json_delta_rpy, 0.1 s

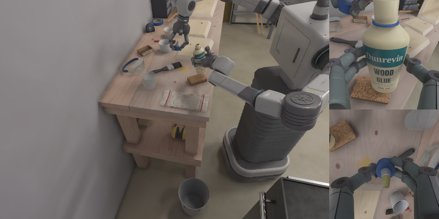R 649 -156 1203, 24 5 -97, 96 -14 23, 22, tips 0 -19 144, 12 19 146, -12 20 146. L 528 -93 1161, 31 -88 -35, -92 -37 11, 58, tips 0 39 145, 12 -36 147, -12 -36 146. Camera 735 844 1798, 2 -67 -75, -99 6 -8

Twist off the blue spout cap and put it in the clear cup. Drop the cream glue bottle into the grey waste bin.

{"right": {"position": {"x": 14.5, "y": 5.6, "z": -2.9}, "rotation": {"roll": 1.2, "pitch": -1.2, "yaw": -3.7}, "grip": 0.06}, "left": {"position": {"x": 4.3, "y": 23.9, "z": 1.9}, "rotation": {"roll": 0.9, "pitch": 1.5, "yaw": 1.7}, "grip": 0.35}}
